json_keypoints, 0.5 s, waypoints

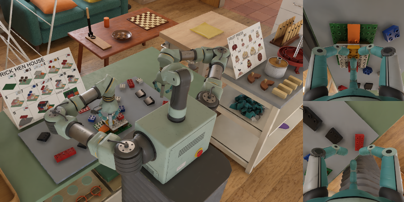R 379 -314 944, 0 0 -100, -99 -13 0, 32, tips 0 -24 133, 21 12 133, -21 12 133. L 429 18 903, 1 1 -100, 86 50 2, 25, tips 0 22 131, 17 -10 131, -17 -10 132. Base. Camera -456 632 1965, 53 -54 -65, -68 -73 6
{"right": {"points": [378.9, -314.3, 1064.1, 404.8, -310.3, 944.2, 353.8, -317.2, 944.0], "thumb": [0.0, -23.8, 132.9], "index": [20.7, 11.7, 132.8], "middle": [-20.7, 11.6, 132.8]}, "left": {"points": [427.0, 16.6, 1022.9, 448.1, 29.0, 903.3, 409.2, 6.3, 902.6], "thumb": [0.0, 21.5, 131.5], "index": [17.5, -10.0, 131.4], "middle": [-17.1, -10.0, 132.2]}, "base": [0.0, 0.0, 0.000]}

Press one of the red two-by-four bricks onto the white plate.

{"right": {"points": [350.3, -312.4, 1017.2, 376.2, -308.3, 897.3, 325.0, -315.4, 897.2], "thumb": [0.0, -23.7, 132.9], "index": [20.7, 11.7, 132.4], "middle": [-20.8, 11.5, 132.9]}, "left": {"points": [442.4, 60.9, 1069.3, 463.7, 76.8, 949.5, 422.5, 46.4, 949.1], "thumb": [0.0, 24.2, 132.5], "index": [20.3, -12.1, 132.6], "middle": [-20.3, -11.7, 132.2]}, "base": [-0.1, 0.0, 0.000]}
